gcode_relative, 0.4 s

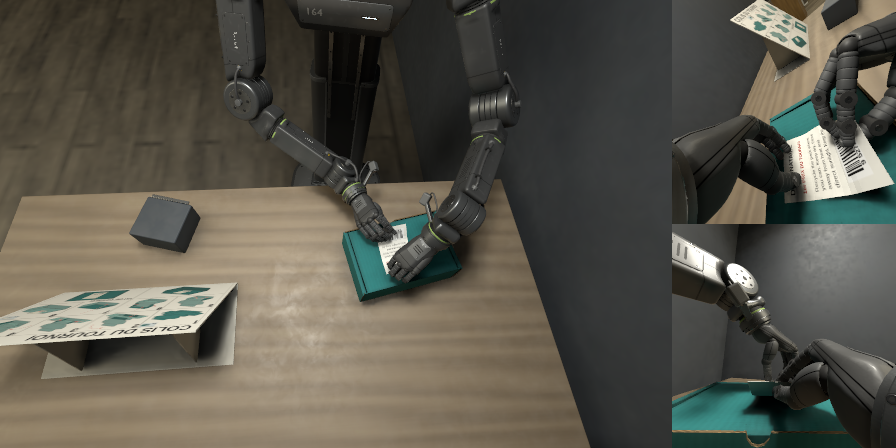R 465 168 107, 43 78 -45, 77 -5 64, 0, tips 13 34 104, 17 42 105, 4 47 103, -10 49 102, -23 53 91. L 540 197 92, 1 0 -100, -67 74 0, 27, tips 12 -20 105, 18 -60 105, 3 -59 105, -11 -59 102, -23 -61 92. Base. Camera 804 40 829, -43 -1 -90, -11 99 4

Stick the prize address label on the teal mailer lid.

T1 M100 (thumb) -3.8 -6.3 2.1
T1 M100 (index) 0.2 6.3 2.9
T1 M100 (middle) -0.1 3.4 1.6
T2 G91 G1 X0.0 Y0.0 Z0.0 A0.0 B0.0 C0.0 S25.4
